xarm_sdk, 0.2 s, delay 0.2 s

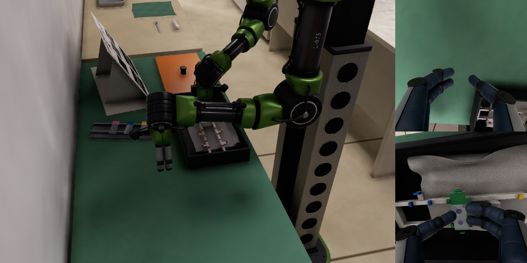R 221 -176 37, -1 -5 -100, 3 100 -5, 15, tips 0 -16 129, 12 15 130, -12 15 130. L 420 128 112, 0 0 -100, -3 -100 0, 26, tips 0 22 145, 12 -21 146, -12 -21 147. Base. Camera 523 984 864, -19 -78 -60, -97 24 0
right.set_servo_cartesian([220.7, -176.4, 37.3, -177.2, -0.5, 178.0])
right.set_gripper_position(98)
right.move_thumb(0.0, -16.3, 128.8)
right.move_index(11.5, 15.4, 129.8)
right.move_middle(-11.5, 15.3, 129.8)
left.set_servo_cartesian([420.2, 128.2, 111.7, -179.7, 0.2, -1.9])
left.set_gripper_position(177)
left.move_thumb(0.0, 22.1, 145.4)
left.move_index(11.5, -21.2, 146.4)
left.move_middle(-11.5, -21.2, 147.2)
base.move(0.0, 0.0, 0.0)

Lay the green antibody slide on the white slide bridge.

right.set_servo_cartesian([220.5, -177.7, 36.9, -177.2, -0.5, 178.0])
right.set_gripper_position(145)
right.move_thumb(0.0, -19.5, 129.6)
right.move_index(11.5, 18.7, 130.7)
right.move_middle(-11.5, 18.7, 130.7)
left.set_servo_cartesian([420.0, 128.0, 111.8, -179.7, 0.2, -1.9])
left.set_gripper_position(176)
left.move_thumb(0.0, 21.6, 145.4)
left.move_index(11.5, -21.3, 146.3)
left.move_middle(-11.5, -21.3, 147.1)
